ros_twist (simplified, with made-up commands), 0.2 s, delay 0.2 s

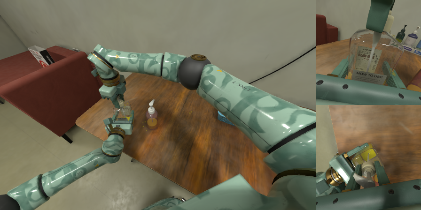R 569 15 169, 2 0 -100, 80 -60 2, 31. L 575 8 81, 92 -36 -14, -36 -93 0, 72. Base. Head -20 48. Camera 167 -27 557, 63 -23 -74, -34 -94 0

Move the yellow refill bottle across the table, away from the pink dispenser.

right_twist: {linear: {x: 0.000, y: 0.000, z: 0.000}, angular: {x: 0.00, y: 0.00, z: 0.00}}
right_gripper: {position: 0.023}
left_twist: {linear: {x: 0.000, y: 0.000, z: 0.000}, angular: {x: 0.00, y: 0.00, z: 0.00}}
left_gripper: {position: 0.103}
cmd_vel: {linear: {x: 0.000, y: 0.000}, angular: {z: 0.00}}
head: {pan: 0.00, tilt: 0.00}
